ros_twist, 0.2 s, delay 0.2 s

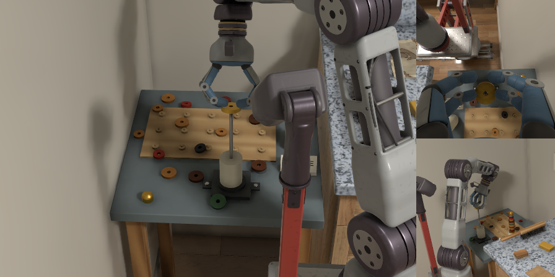R 595 310 239, -56 0 -83, 0 100 0, 15, tips 18 -20 129, 18 11 127, -18 24 131, -18 -24 131. Camera -563 249 1118, 77 7 -64, 8 -100 -2

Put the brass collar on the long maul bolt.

twist: {linear: {x: 0.004, y: 0.001, z: -0.050}, angular: {x: 0.01, y: 0.14, z: 0.00}}
gripper: {position: 0.016}
thumb: {thumb_x: 0.000, thumb_y: 0.000, thumb_z: 0.000}
index: {index_x: 0.000, index_y: 0.000, index_z: 0.000}
middle: {middle_x: 0.000, middle_y: 0.000, middle_z: 0.000}
ring: {ring_x: 0.000, ring_y: 0.000, ring_z: 0.000}
